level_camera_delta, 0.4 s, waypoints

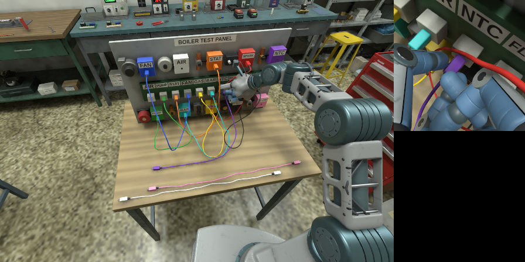R 140 516 665, -46 72 52, 88 42 19, 0, tips 0 -31 157, -23 0 98, 0 -15 134, 0 0 150. Base. Head 9 50. Camera 697, 0 76 65, 100 0 0

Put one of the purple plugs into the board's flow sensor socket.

R500500498500500500512t500491500i500500500m500504506r503500498 B500500500 E500500
